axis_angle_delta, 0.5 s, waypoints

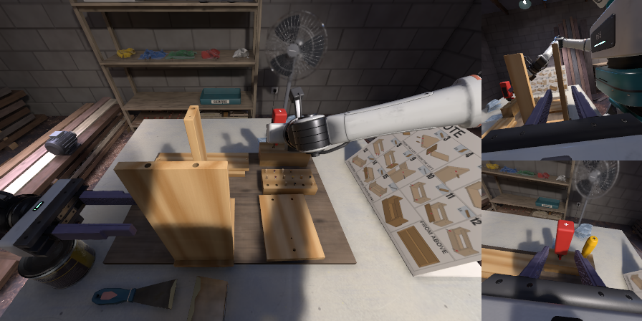R 652 -130 188, 83 1 -56, 1 -100 0, 66. L 327 190 238, 0 -100 0, -100 0 0, 50. Base. Head 0 43. Camera 153 0 529, 73 0 -68, 0 -100 0

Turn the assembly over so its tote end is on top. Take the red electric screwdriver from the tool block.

right position: 5.3 -0.1 -3.7; rotation: 0.00 0.00 1.00 1.0
left position: 0.0 -9.5 -3.8; rotation: -0.21 -0.06 0.98 0.5
base: 0.0 0.0 0.0
head: 0.1 0.0
